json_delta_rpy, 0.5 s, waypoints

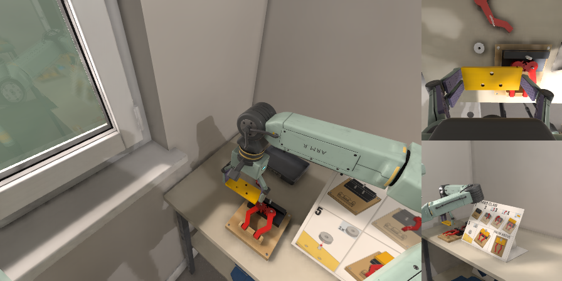R 601 119 84, 0 1 -100, -22 -98 -1, 107. Base. Camera 232 40 571, 68 36 -64, 47 -89 0

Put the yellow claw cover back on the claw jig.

{"arm": {"position": {"x": 4.0, "y": -79.4, "z": -9.7}, "rotation": {"roll": -0.3, "pitch": 0.0, "yaw": -0.1}, "grip": 0.81}, "base": {"forward": -0.2, "left": 0.0, "turn_left": 0.0}}
